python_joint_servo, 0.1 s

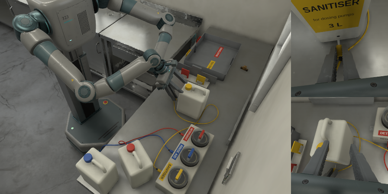R joints 63 2 -56 82 -138 76 56, 749 161 1087, 47 45 -76, 23 -89 -39, 48. L joints 60 42 -92 106 -156 71 89, 669 237 867, 58 10 -81, 17 -99 0, 12. Torso joints 831. Base. Camera 1110 -559 1899, -43 50 -75, 76 65 0
right.servo_j([1.094, 0.036, -0.985, 1.432, -2.414, 1.320, 0.971])
right.gripper.move(0.048)
left.servo_j([1.051, 0.724, -1.602, 1.844, -2.714, 1.246, 1.545])
left.gripper.move(0.012)
torso.move(0.831)
base.move(0.000, 0.000, 0.000)

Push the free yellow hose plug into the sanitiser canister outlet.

right.servo_j([1.134, -0.089, -0.958, 1.214, -2.399, 1.243, 0.974])
left.gripper.move(0.000)
